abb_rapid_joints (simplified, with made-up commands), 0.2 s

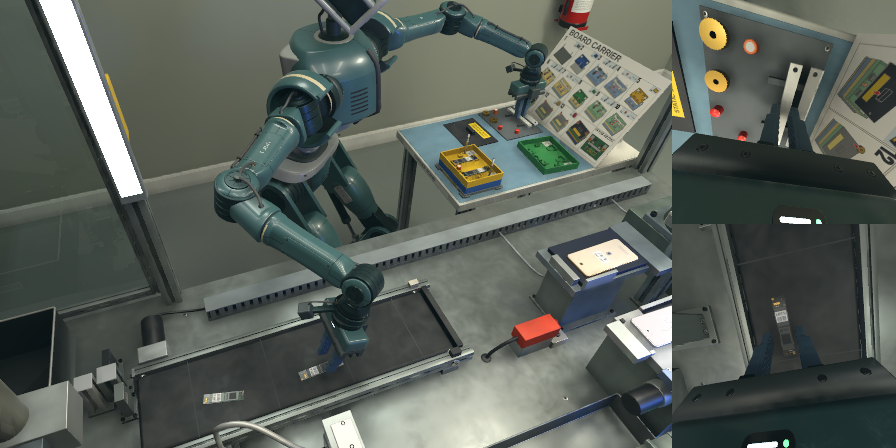R joints 103 89 -114 82 -104 90 127, 317 -648 34, -23 -25 -94, -74 67 0, 32. L joints 90 63 -107 66 97 -75 -42, 500 503 6, 1 0 -100, 70 71 1, 13. Torso joints 343. Base. Camera 555 -1099 894, -31 65 -69, 90 43 -1
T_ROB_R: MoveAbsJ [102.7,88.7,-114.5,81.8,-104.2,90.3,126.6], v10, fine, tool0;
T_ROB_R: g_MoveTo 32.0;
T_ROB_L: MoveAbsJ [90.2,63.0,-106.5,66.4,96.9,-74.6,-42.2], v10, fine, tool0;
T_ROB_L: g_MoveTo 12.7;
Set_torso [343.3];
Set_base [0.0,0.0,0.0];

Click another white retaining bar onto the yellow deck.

T_ROB_R: MoveAbsJ [102.4,88.5,-114.7,81.7,-104.1,89.9,126.8], v10, fine, tool0;
T_ROB_L: MoveAbsJ [90.6,63.0,-107.4,66.7,97.1,-74.1,-42.0], v20, fine, tool0;
T_ROB_L: g_MoveTo 27.7;
Set_torso [345.9];
Set_base [-0.2,0.0,0.0];
